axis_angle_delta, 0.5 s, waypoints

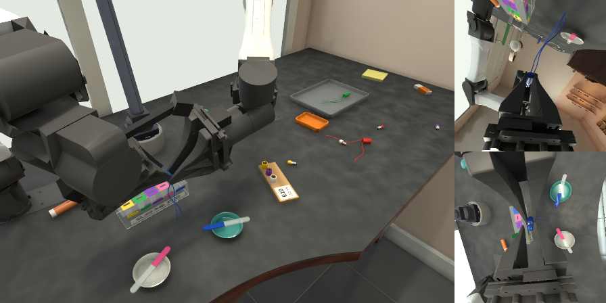R 284 -51 148, -26 44 -86, 97 10 -24, 23. L 276 -30 120, 0 -98 -20, 97 5 -25, 13. Camera 623 -146 447, -66 43 -61, 54 84 0

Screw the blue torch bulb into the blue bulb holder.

right position: 0.0 -0.1 0.2; rotation: 0.25 -0.45 0.85 55.2
left gripper: 0.3
